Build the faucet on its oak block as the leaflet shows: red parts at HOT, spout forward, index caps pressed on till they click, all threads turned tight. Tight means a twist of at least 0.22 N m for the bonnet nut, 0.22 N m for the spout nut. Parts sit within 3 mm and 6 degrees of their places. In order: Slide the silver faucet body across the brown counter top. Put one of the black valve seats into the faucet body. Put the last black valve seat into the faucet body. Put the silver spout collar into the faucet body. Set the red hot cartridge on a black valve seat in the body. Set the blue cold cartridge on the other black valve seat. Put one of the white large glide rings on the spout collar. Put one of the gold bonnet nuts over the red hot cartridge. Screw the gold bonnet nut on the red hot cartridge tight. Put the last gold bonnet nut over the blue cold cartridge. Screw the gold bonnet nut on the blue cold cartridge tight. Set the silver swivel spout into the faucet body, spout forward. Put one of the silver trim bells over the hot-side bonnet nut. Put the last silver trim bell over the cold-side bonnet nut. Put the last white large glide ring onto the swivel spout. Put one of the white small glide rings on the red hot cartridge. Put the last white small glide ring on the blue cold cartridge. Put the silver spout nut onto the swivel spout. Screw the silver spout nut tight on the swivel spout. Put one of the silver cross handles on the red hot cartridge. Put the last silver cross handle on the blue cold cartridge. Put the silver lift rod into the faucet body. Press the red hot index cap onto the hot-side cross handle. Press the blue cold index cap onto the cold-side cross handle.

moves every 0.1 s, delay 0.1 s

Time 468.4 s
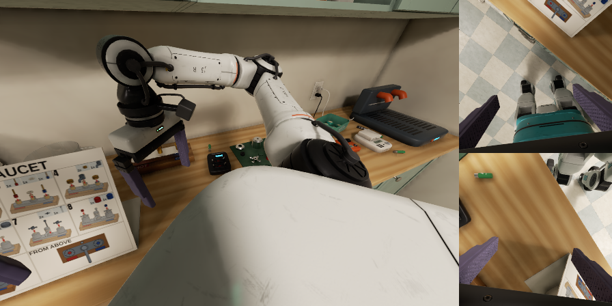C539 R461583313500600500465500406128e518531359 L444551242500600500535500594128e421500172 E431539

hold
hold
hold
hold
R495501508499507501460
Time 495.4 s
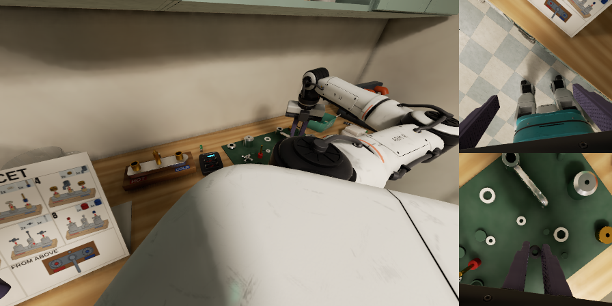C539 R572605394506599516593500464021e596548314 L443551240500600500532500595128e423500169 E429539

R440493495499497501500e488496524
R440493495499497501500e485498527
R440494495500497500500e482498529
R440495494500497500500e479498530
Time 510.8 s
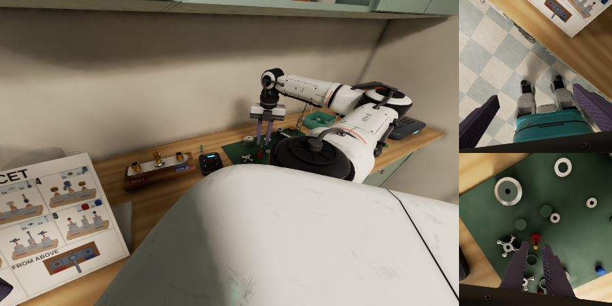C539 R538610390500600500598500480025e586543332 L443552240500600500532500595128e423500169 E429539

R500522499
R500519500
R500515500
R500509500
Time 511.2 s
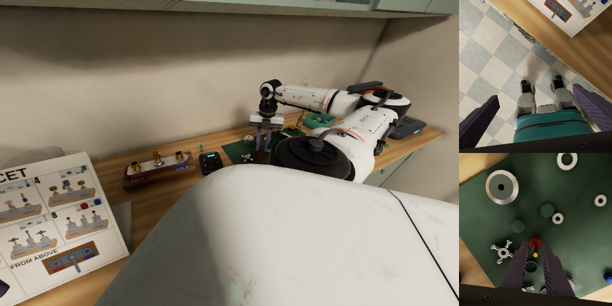C539 R538617389500600500598499480025e586544332 L443551240500600500532500595128e423499169 E429539

hold
hold
R499499500500500500475
hold
R500500500
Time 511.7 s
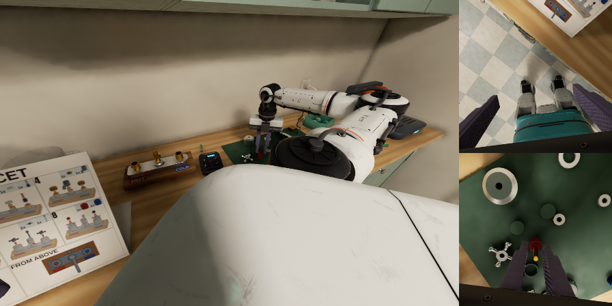C539 R538619389500600500598500480025e585545332 L443551240500600500532500595128e423499169 E429539

hold
hold
hold
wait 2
R495490499
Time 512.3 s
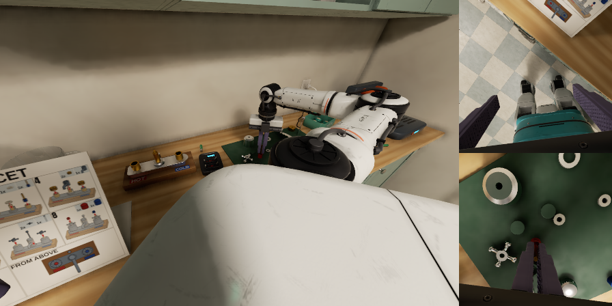C539 R538619389500600500598500480007e585545332 L443551240500600500532500595128e423499169 E429539

R487480497
R471478493500500500500e492499510
R457479490e484501516
R449479488e478500522
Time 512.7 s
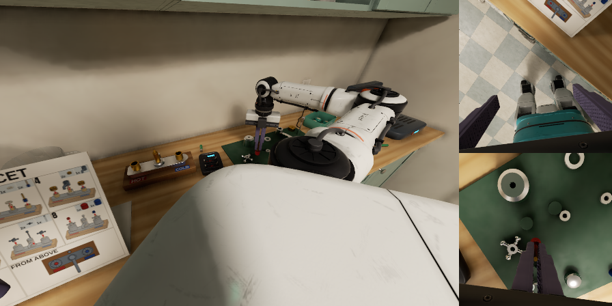C539 R529612387500600501598500480007e582544336 L443551240500600500532500595128e423500169 E429539

R446480487e473499525
R445480488500501500500e471499525
R446480488e466500526
R445480487e462500524
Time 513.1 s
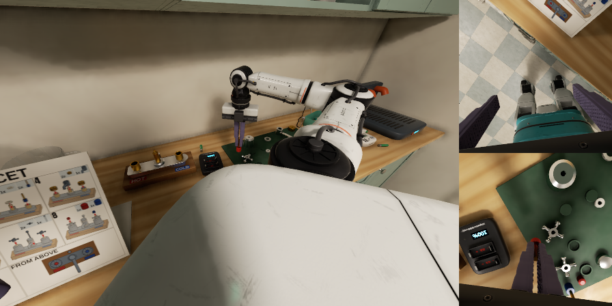C539 R508604383501600501598499479007e572544345 L443551240500600500532500595128e423499169 E429539

R445481487e458500524
R445484487
R444484488500501501500
R444486487
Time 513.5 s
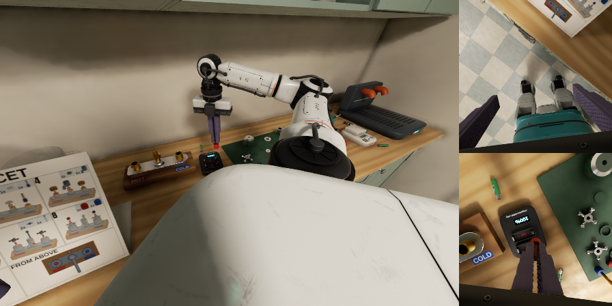C539 R481594376501600500598499479007e548544358 L443551240500600500532500595128e423499169 E429539

R444488487
R443490487
R443491487
R443492487500501500500e445494498
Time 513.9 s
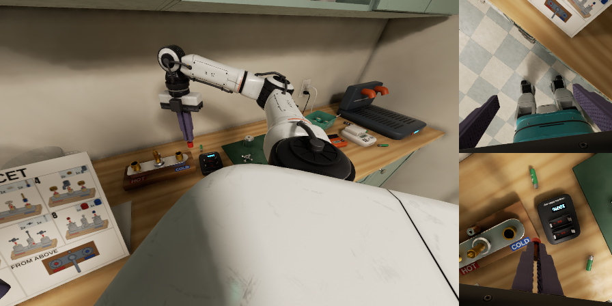C539 R456589370501600500598499478007e523543361 L443551240500600500532500595128e423499169 E429539

R443493487e445490494
R442495487 Le499502501
R443499487
R445503488501500501500
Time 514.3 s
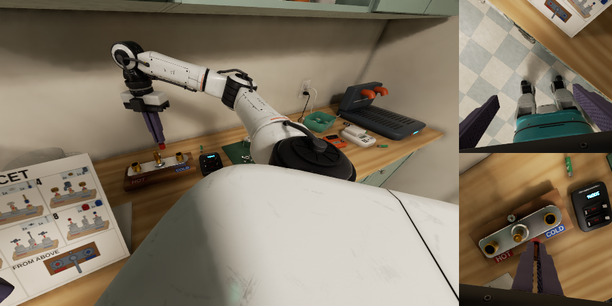C539 R430587364501600499597498477007e498541356 L443552240500600500532500595128e423500169 E429539

R449508489
R459518491
R470526494
R483526498
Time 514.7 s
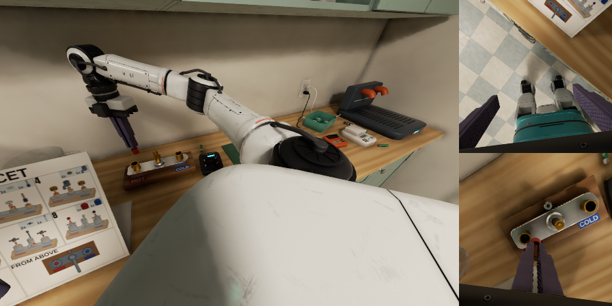C539 R412590360501600499597498477007e483540349 L443551240500600500532500595128e423500169 E429539

R493522501
R499513501500501501500
hold
R500500500
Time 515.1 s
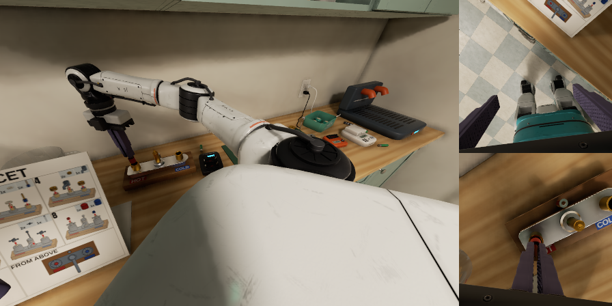C539 R407600359501600500597499476007e480544347 L443551240500600500532500595128e423500169 E429539

hold
R500501500
R500506500
R500510500
R500507500
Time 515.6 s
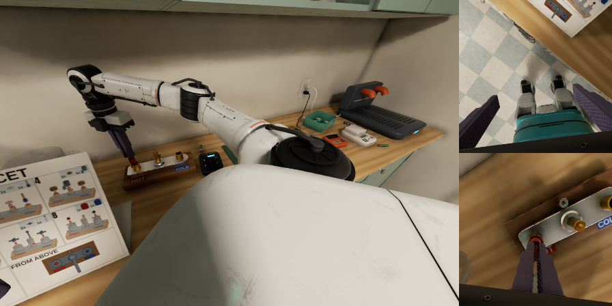C539 R407601359500600500597500476007e480544347 L443551240500600500532500595128e423500169 E429539

hold
hold
R500505501
R500510501
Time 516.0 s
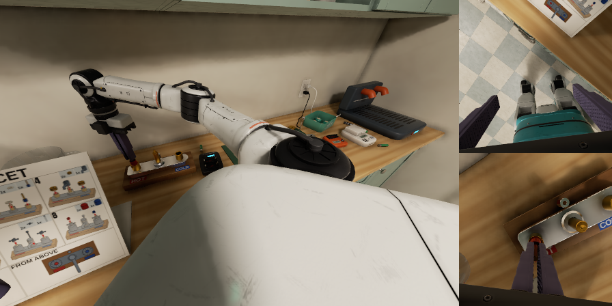C539 R407603359501600500597499476007e480545347 L443551240500600500532500595128e423500169 E429539

R499508500
hold
hold
hold
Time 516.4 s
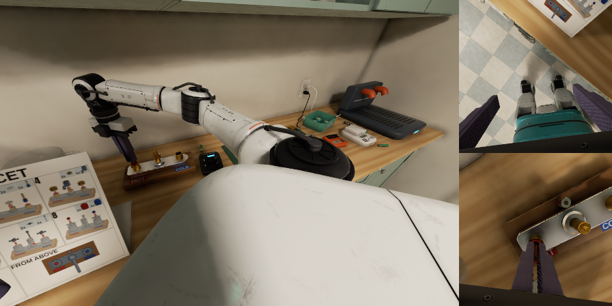C539 R407605359501600500597499476007e480546347 L443551240500600500532500595128e423500169 E429539

hold
R499500500500500500510
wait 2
R500500500
R501494500
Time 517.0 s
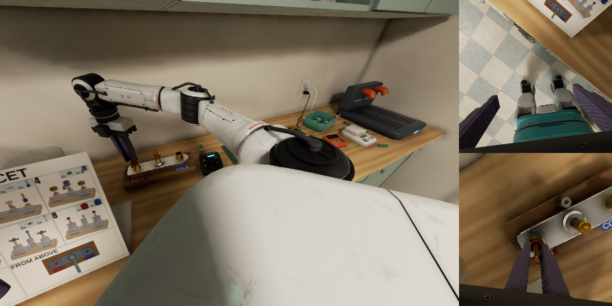C539 R407605359501600500597499476017e480546347 L443551240500600500532500595128e423500169 E429539

R501483501
R500471500
R502463499500499500500
R510463498500498500500
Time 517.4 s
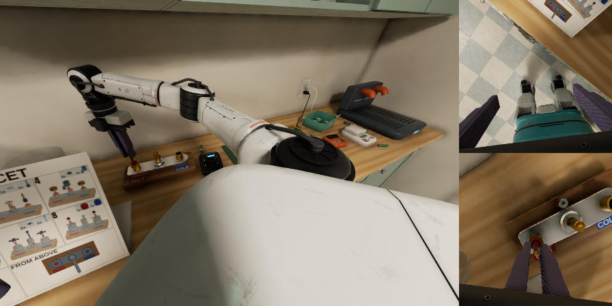C539 R407598359500600500597499476017e480543347 L443551240500600500532500595128e423500169 E429539

R524468498499497499500
R539478497497495499508
R551490496496493499500e546501524
R557501495496493499500e552505523
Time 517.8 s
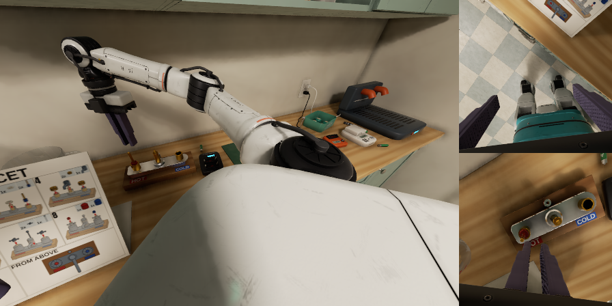C539 R417584358501600498598499481017e488539352 L443551240500600500532500595128e423500169 E429539

R559508494495493498500e554509519
R559511494495492498500
R558512494495492498500
R558512494495493499500
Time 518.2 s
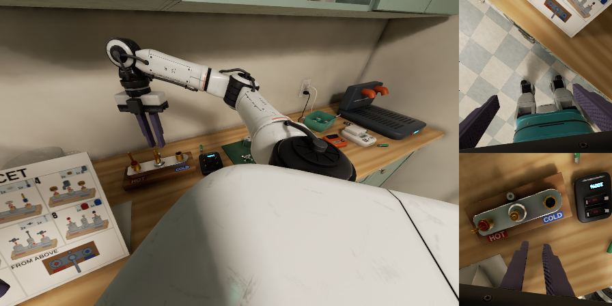C539 R442586356502600493600497492025e512542360 L443551240500600500532500595128e423500169 E429539

R559512494495493499500
R559512494495492498500
R558512494495492499500
R558512494495492499500
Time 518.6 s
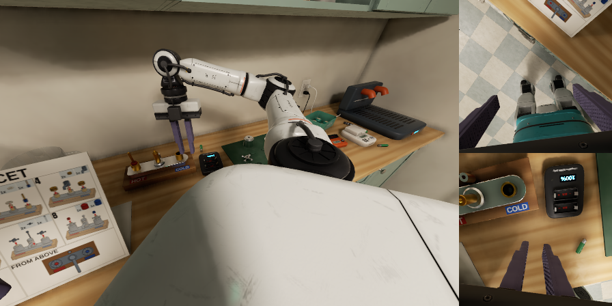C539 R467591353504599488600496504025e537544360 L443551240500600500532500595128e423500169 E429539

R559511494495492499500
R558511494495493499500e553499477
R558511494495493499500e549502473
R558511494495493500500e548497467
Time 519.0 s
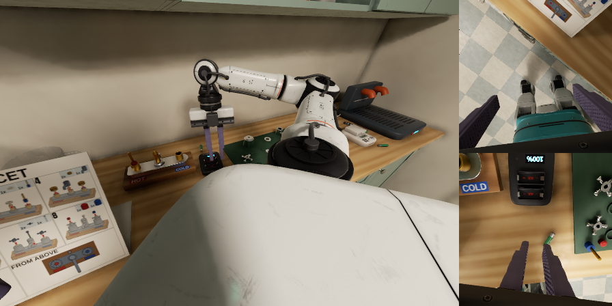C539 R496597350506598481599497517025e567543348 L443551240500600500532500595128e423500169 E429539

R558512494495493500500e545488463
R555511494495493500500e538480462
R551509495496493500500e532483463
R541509496497494500500
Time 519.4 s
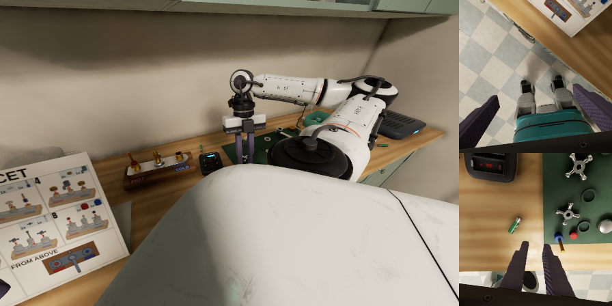C539 R521602348508596475596500528025e585536331 L443551240500600500532500595128e423500169 E429539

R528510498498496500500
R515508499499498499500
hold
R501501500
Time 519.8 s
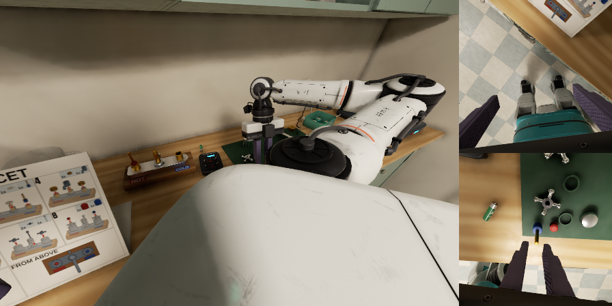C539 R531605347509596473595501532025e589536326 L443551240500600500532500595128e423500169 E429539

hold
hold
R500509499
R499518498
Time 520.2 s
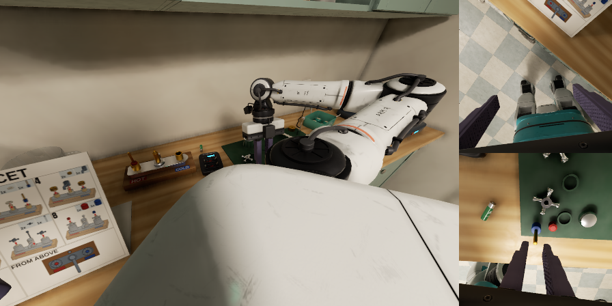C539 R532606347509596473595500532025e589536326 L443551240500600500532500595128e423500169 E429539

R499522498
R500522500e497505504
R500520500e498504503
R500516500e500503501
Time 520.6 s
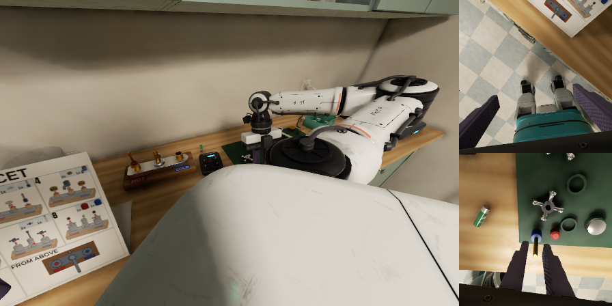C539 R531616346510596472595500532025e589536327 L443551240500600500532500595128e423500169 E429539

R500509500
hold
hold
R500499500500501500475
hold
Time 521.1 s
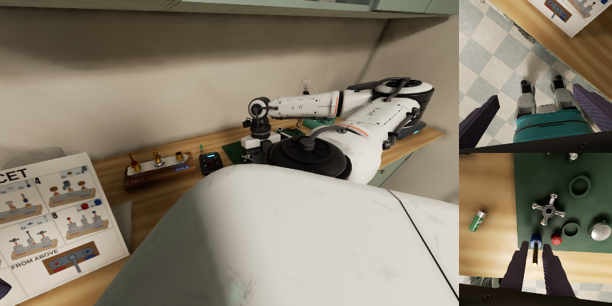C539 R531619346509596473595500532025e588537328 L443552240500600500532500595128e423500169 E429539

hold
hold
hold
hold
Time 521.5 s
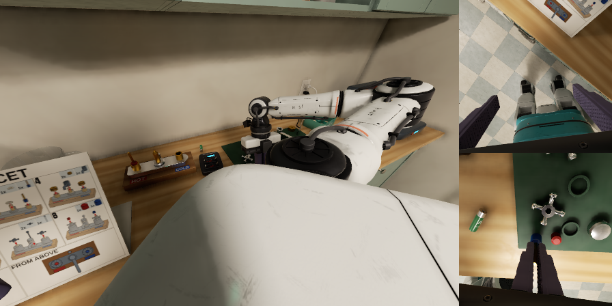C539 R531619346509596472595500532007e588537328 L443552240500600500532500595128e423500169 E429539

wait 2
R495491502
R487483505
R472483509
R458486514e472507534
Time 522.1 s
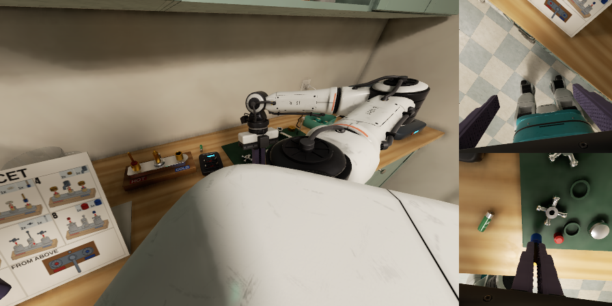C539 R525613348509596473595500532007e584537333 L443551240500600500532500595128e423500169 E429539

R450488518e463509539
R447488518500501500500e459509537
R447488518
R446488518
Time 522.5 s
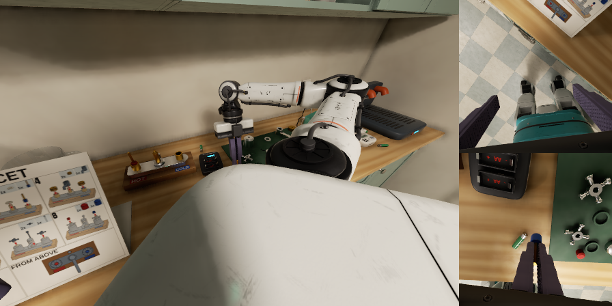C539 R502608356510595472595499531007e566541349 L443551240500600500532500595128e423500169 E429539

R446488518
R447488518501501500500
R447489518
R447489518501501501500
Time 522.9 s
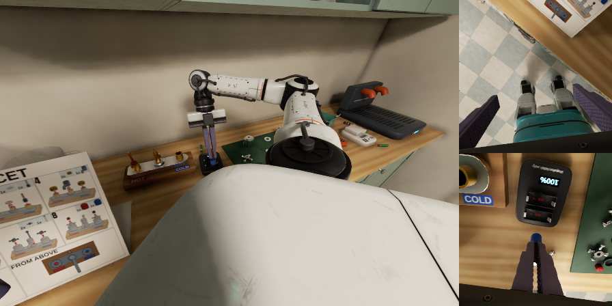C539 R482603363510595472595499530007e549544357 L443551240500600500532500595128e423500169 E429539

R447488518
R448488518e443500504
R451490517501501500500e444496499
R456493516e449495495
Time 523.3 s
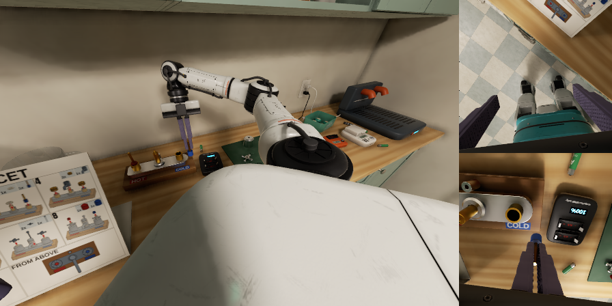C539 R456598371509595471596500529007e517546361 L443552240500600500532500595128e423500169 E429539

R469502512
R483508508
R494507505
hold
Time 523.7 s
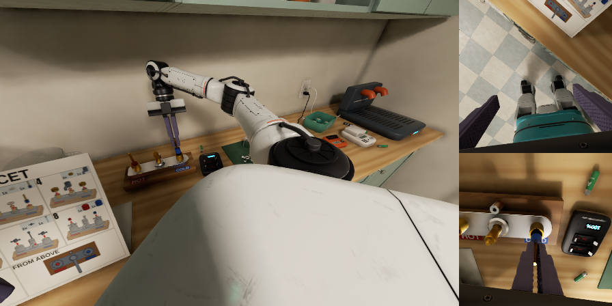C539 R447600375509595472596499528007e506546359 L443552240500600500532500595128e423500169 E429539

hold
R500500500
R500501500
R501506499
R501510499
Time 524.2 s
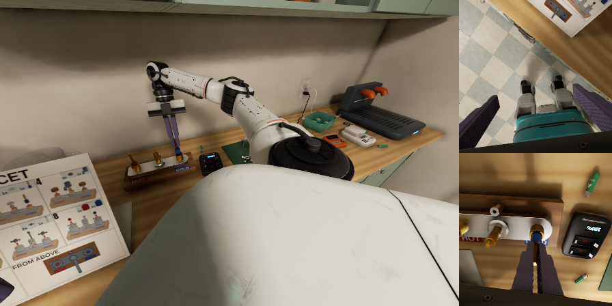C539 R446600375509596472596500528007e506546359 L443552240500600500532500595128e423500169 E429539

R500507500500500501500
R500502500
hold
hold
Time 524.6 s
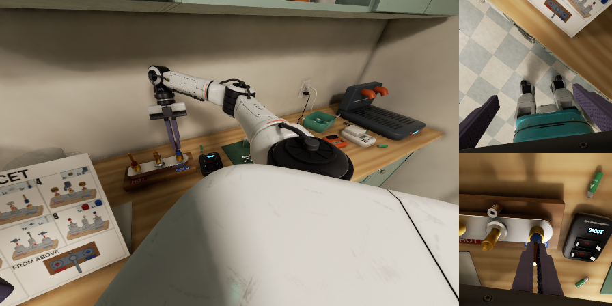C539 R447603375508596472596500529007e507547359 L443552240500600500532500595128e423500169 E429539

R500505500
R500509500
R500507501
hold
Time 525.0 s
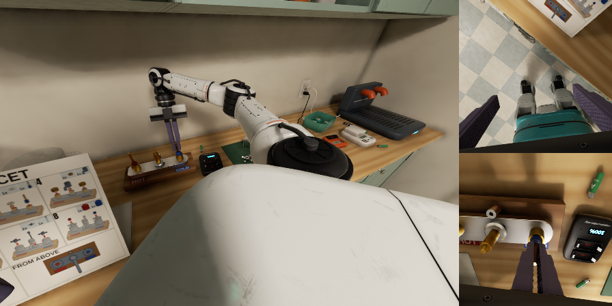C539 R447605375508596472596500528007e508548359 L443552240500600500532500595128e423500169 E429539

R500500500
hold
R500500500500500500510
hold
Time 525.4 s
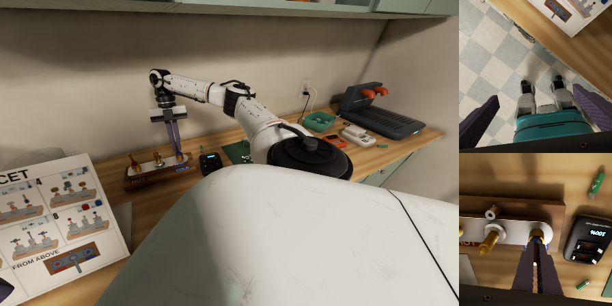C539 R447605375508596472596500528007e508548359 L443552240500600500532500595128e423500169 E429539

hold
hold
hold
hold
R500498500
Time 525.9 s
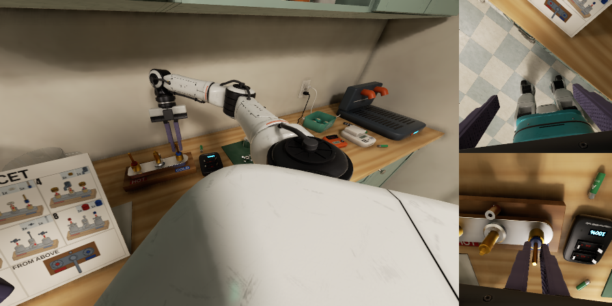C539 R447605375508596472596500528017e508548359 L443552240500600500532500595128e423500169 E429539

R500489500
R500477500
R501467500
R504463502
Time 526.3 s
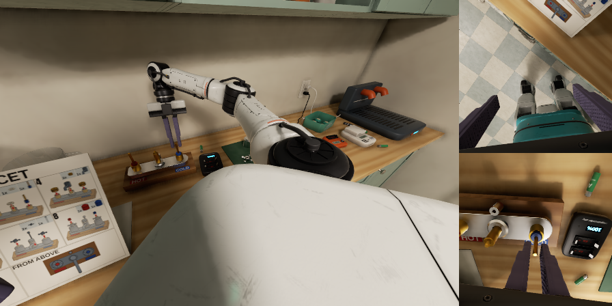C539 R447599375508596472596500529017e507546359 L443552240500600500532500595128e423500169 E429539

R515467508502501500500
R528475514503501500534e525486503
R541489521504501500500
R548502524505502501500
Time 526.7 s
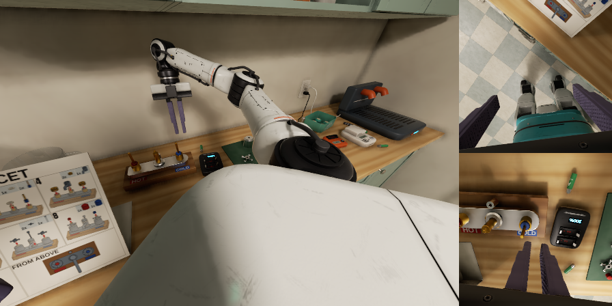C539 R456585379507597476596500527017e512540360 L443552240500600500532500595128e423500169 E429539

R551512525506502501500
R551516525506502501500
R550517525506501501500
R549517525506501501500
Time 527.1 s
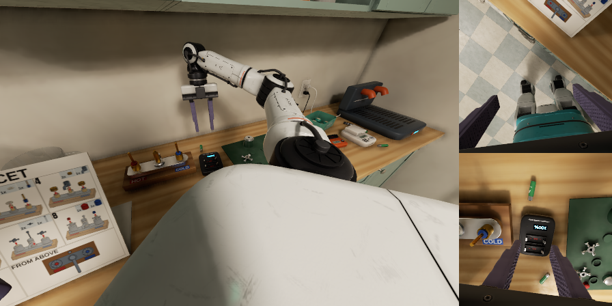C539 R481591392504599486597499524051e538543360 L443552240500600500532500595128e423500169 E429539

R549518525506502500500
R549518525506502501500
R550517526506502501500e535505488
R550517525506502501500e532505487
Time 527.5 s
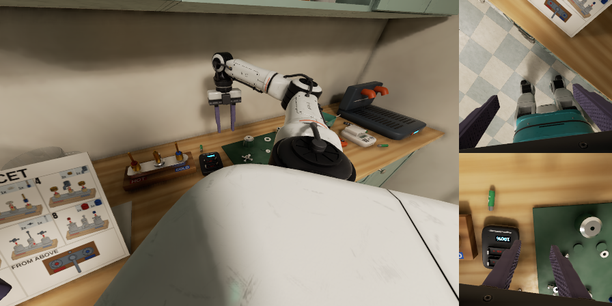C539 R500598402503600493598499522051e551544357 L443552240500600500532500595128e423500169 E429539

R550517525506502501500e528505487 Le500501500
R549517525506502501500
R549517525506502501500
R550517525506502501500
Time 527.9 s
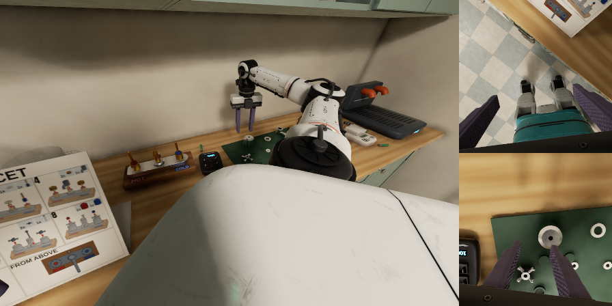C539 R522605413501600502598499519051e563545351 L443551240500600500532500595128e423500169 E429539

R550517526506501502500
R549517525507501502500e513506491
R546517523506502501500
R539517520505502501500
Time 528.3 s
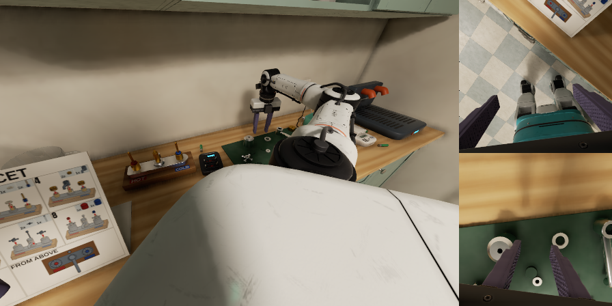C539 R544613424498599511599500517051e570547346 L443551240500600500532500595128e423500169 E429539

R526517514504501500500
R514515508503501500500
R505509503
hold
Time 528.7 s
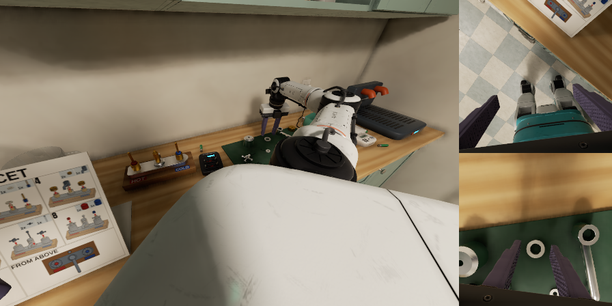C539 R554620429498599515599500515051e572548345 L443551240500600500532500595128e423500169 E429539

R500500500
hold
R500501500
R500507500
R500513500500499500500
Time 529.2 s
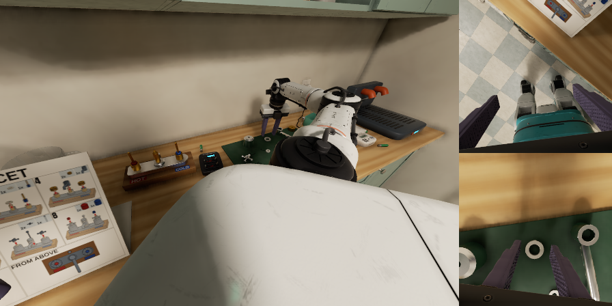C539 R554621429498599515599500515051e572548345 L443551240500600500532500595128e423500169 E429539

R500513501
R500511500
R499506500
R500502500
